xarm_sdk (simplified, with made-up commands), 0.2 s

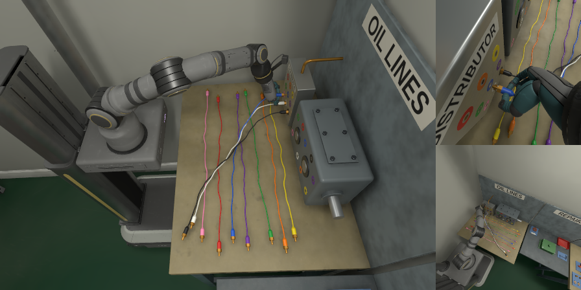R 626 156 89, 51 46 -73, -8 -82 -57, 3, tips 15 28 90, 15 49 91, 5 38 53. Base. Camera 431 -516 810, -5 54 -84, 100 -1 -7
arm.set_servo_cartesian([625.8, 156.1, 88.6, -141.8, -22.5, -22.3])
arm.set_gripper_position(28)
arm.move_thumb(15.0, 28.3, 90.1)
arm.move_index(15.3, 49.2, 91.1)
arm.move_middle(5.3, 38.0, 52.6)
base.move(0.0, 0.0, 0.0)

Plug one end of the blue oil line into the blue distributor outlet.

arm.set_servo_cartesian([633.0, 156.3, 89.1, -141.7, -22.5, -22.4])
arm.set_gripper_position(5)
arm.move_thumb(15.8, 32.2, 88.6)
arm.move_index(16.0, 45.1, 89.1)
arm.move_middle(5.3, 37.5, 52.7)
base.move(0.0, -0.2, 0.0)
